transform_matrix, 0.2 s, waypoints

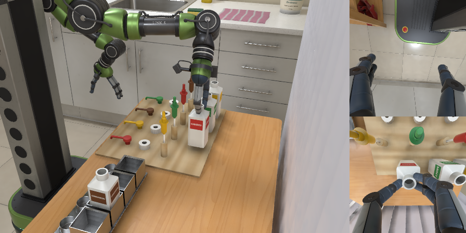R 670 -154 915, 0 0 -100, -9 100 0, 20, tips 0 -18 145, 12 20 146, -12 19 146. L 122 222 696, 0 0 -100, -100 0 0, 126, tips 0 75 145, 12 -74 147, -12 -74 147. Base. Camera 871 -1015 1394, -27 82 -50, 95 32 1
right matrix: -0.996 -0.086 0.002 0.670 -0.086 0.996 0.002 -0.154 -0.002 0.002 -1.000 0.915; gripper: 0.020; thumb: 0.000 -0.018 0.145; index: 0.012 0.020 0.146; middle: -0.012 0.019 0.146
left matrix: 0.000 -1.000 -0.002 0.122 -1.000 0.000 -0.001 0.222 0.001 0.002 -1.000 0.696; gripper: 0.126; thumb: 0.000 0.075 0.145; index: 0.012 -0.074 0.147; middle: -0.012 -0.074 0.147
base: 0.000 0.000 0.000

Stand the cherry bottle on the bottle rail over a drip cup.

right matrix: -0.996 -0.086 0.000 0.670 -0.086 0.996 0.010 -0.209 -0.001 0.010 -1.000 0.930; gripper: 0.005; thumb: 0.000 -0.009 0.141; index: 0.012 0.011 0.144; middle: -0.012 0.012 0.144
left matrix: 0.000 -1.000 -0.002 0.122 -1.000 0.000 0.001 0.222 -0.001 0.002 -1.000 0.696
